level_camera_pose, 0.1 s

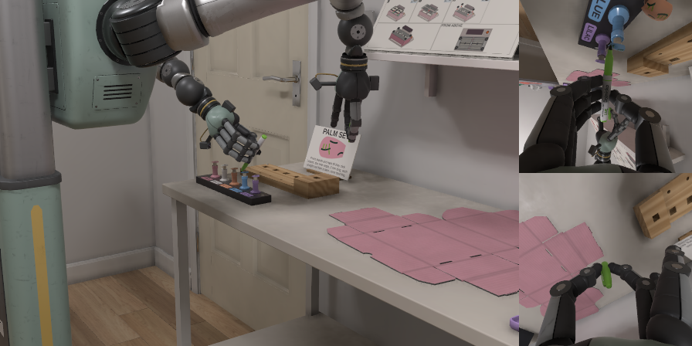R 206 266 1507, 0 99 10, -8 -10 99, 5, tips 0 -12 144, 23 89 140, 0 10 145, -23 78 145. L -21 326 1621, 68 58 -46, 56 0 83, 6, tips 0 13 144, 23 -11 146, 0 -11 146, -23 -11 146. Base. Camera 448, 0 23 97, 100 1 0
R552567627500599510492490599005t500500500i500500500m500500500r500500500 L495582655568558454556500583006t500500500i500500500m500500500r500500500 B500500500

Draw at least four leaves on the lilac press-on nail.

R552567627500599510492490599000t500530482i500501499m500454461 L495582655568558454556500583000t500470483i500518491m500520490r500521489
